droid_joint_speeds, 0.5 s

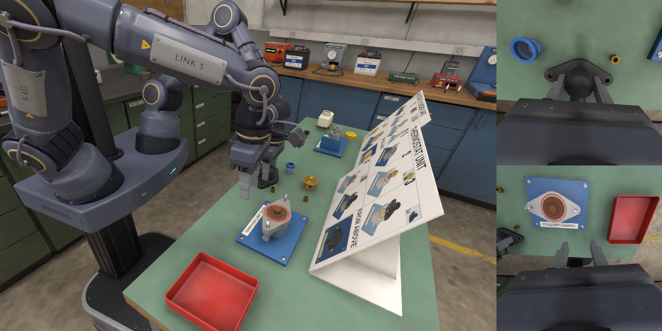R joints -12 37 12 82 -27 71 33, 511 -92 173, 0 0 -100, 0 -100 0, 40. L joints -2 41 1 98 -30 45 16, 487 193 27, 0 0 -100, -14 -99 0, 51. Torso joints 530. Camera 642 -484 493, -28 80 -54, 93 36 6

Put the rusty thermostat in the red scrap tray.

[-0.04, 0.13, -0.01, -0.12, -0.01, 0.00, 0.02, 0.63, -0.01, -0.06, 0.02, -0.02, 0.03, 0.08, -0.02, 0.40, 0.000]
